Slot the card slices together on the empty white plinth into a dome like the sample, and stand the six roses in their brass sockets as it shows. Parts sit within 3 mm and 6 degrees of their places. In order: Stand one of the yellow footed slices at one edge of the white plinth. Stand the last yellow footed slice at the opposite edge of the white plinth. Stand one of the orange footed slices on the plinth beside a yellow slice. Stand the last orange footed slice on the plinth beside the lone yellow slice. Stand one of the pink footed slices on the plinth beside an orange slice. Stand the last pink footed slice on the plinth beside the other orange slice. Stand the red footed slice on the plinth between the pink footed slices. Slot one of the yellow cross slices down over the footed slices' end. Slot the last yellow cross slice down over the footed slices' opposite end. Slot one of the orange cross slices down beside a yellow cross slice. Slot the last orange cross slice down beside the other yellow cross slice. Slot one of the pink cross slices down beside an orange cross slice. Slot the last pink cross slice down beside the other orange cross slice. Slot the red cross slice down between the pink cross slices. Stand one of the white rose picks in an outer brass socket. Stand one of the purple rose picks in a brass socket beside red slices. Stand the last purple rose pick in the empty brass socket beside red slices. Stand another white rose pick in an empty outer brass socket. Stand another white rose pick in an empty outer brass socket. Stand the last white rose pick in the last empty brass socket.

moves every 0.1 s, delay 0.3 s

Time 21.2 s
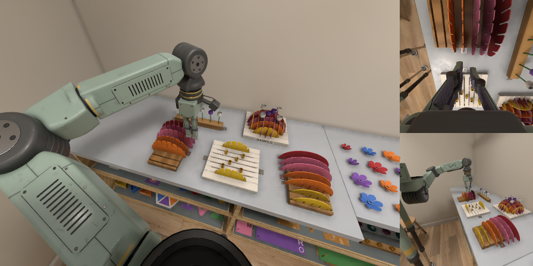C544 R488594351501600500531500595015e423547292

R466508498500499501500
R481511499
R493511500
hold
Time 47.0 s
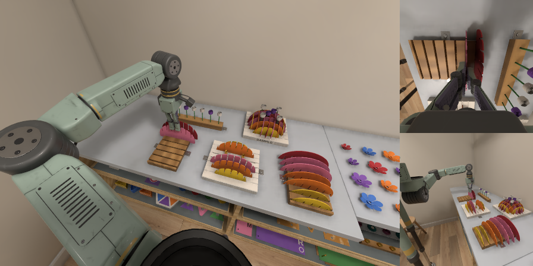C544 R472604370500600500530500595002e422554295

R500499500
R500491500
R500480500
R503466499
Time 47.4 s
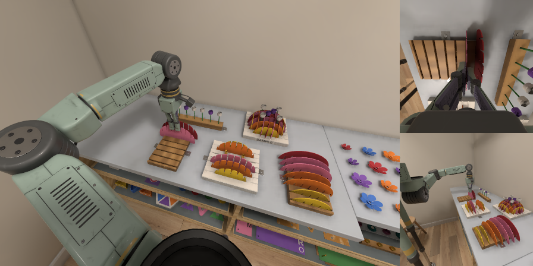C544 R472604370500600500530500595001e422554295

R507456497
R519455491
R532461485
R542476480500501499500
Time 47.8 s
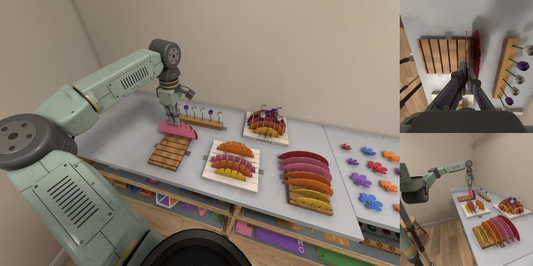C544 R473594370500600500530500595001e424550295

R548489477
R551497475499500498500
R552500475
R553500475499500498500
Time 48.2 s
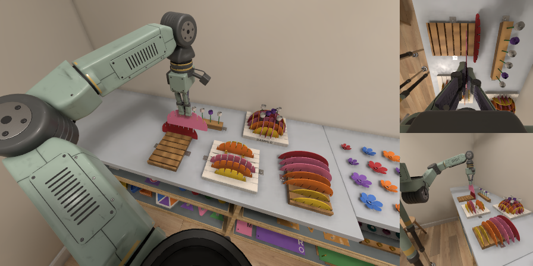C544 R487580363501600500531499595001e428542296

R551500475499500498500
R550505476499500498500e517505521
R549512477e518511525
R538526483
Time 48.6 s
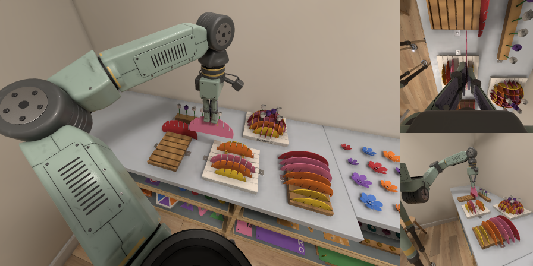C544 R506579353502600500531500595001e434538301

R526537488499500498500
R512538494
R504533497
R501520499
